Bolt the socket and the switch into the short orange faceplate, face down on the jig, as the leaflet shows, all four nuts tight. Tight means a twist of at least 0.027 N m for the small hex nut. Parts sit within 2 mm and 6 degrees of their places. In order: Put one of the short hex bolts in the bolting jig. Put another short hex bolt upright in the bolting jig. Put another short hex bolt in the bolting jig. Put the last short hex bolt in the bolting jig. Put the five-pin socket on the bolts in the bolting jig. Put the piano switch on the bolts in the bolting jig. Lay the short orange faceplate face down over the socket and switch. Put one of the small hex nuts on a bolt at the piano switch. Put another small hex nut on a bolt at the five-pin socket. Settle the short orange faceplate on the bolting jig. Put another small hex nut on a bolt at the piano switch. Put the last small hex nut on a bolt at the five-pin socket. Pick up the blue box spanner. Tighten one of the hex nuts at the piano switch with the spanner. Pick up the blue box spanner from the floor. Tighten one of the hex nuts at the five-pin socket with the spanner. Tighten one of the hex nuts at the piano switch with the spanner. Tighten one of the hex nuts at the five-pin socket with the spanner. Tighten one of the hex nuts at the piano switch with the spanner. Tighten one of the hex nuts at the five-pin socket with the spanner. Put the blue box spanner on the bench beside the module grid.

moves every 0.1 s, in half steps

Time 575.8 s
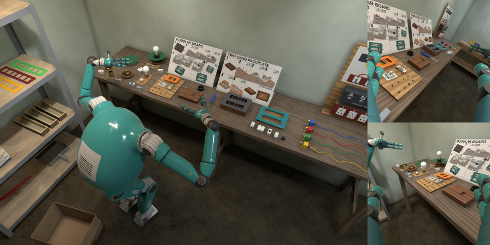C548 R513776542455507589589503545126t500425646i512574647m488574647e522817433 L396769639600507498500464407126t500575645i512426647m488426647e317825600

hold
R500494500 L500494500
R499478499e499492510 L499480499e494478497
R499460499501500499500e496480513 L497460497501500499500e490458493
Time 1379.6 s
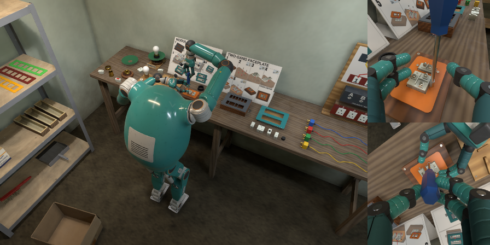C548 R509785624497600500446498584012t500485645i512517646m488512646e561730569 L505817628593534489488500401049t500534645i512467647m488467647e388822601

R500502497499612501500
R498502496497610503500e498482496
R497502497497610503500
R497502497497610500500
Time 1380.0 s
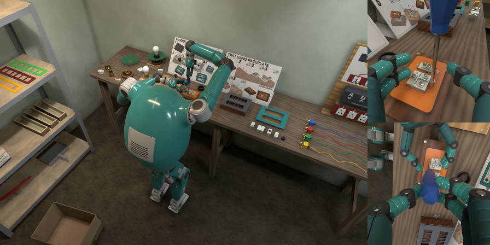C548 R509785624497600501526500597012t500485645i512517646m488512646e561726568 L505817628593534489488500401049t500534645i512467647m488467647e388822601

R497502497497610500500t500517492m500490496e491476495
R496502499499612501500
R497502500499612501500
R497502500499610501500e487476496
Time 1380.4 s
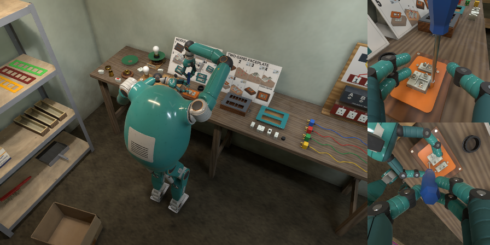C548 R508785624498600502593501536012t500485645i512517646m488512646e559722567 L505817628593534489488500401049t500534645i512467647m488467647e388822601

R497502500499610501500
R497502500499602501500
R497502500499564501500
R499502501
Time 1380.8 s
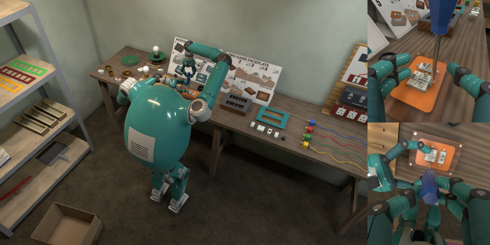C548 R508785624499600502598502479012t500485645i512517646m488512646e557718566 L505817628593534489488500401049t500534645i512467647m488467647e388822601

hold
hold
R499498499500500500500
R500494500500494500500
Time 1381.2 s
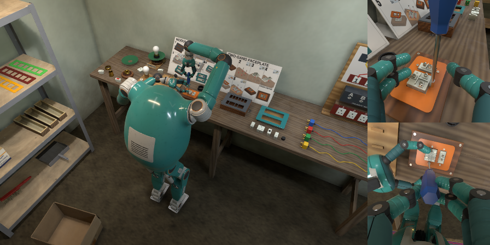C548 R508785624499600501597502477012t500485645i512517646m488512646e557718566 L505817628593534489488500401049t500534645i512467647m488467647e388822601

R500494500501456499500
R501496499501414499500e506510503
R504500498500394497500
R503500500501390499500
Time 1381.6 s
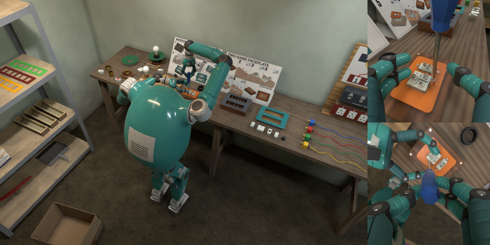C548 R508784624499600501592501539012t500485645i512517646m488512646e558720567 L505817628593534489488500401049t500534645i512467647m488467647e388822601

R503500500501390499500
R504500501501390499500e509518503
R504500501501390499500
R501500501501390499500
